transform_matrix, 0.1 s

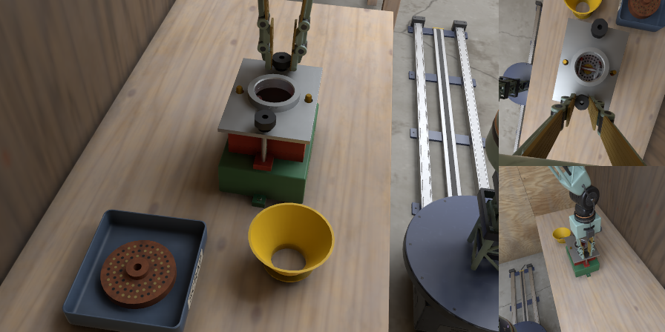R 639 188 1007, 0 0 -100, 100 8 0, 33. Camera 543 1009 1555, 13 -69 -72, -98 -19 1
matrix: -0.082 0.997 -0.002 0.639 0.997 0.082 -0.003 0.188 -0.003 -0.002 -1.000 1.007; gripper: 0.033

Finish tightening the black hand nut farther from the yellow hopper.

matrix: 0.272 0.962 -0.003 0.639 0.962 -0.272 -0.003 0.188 -0.003 -0.002 -1.000 1.007; gripper: 0.001
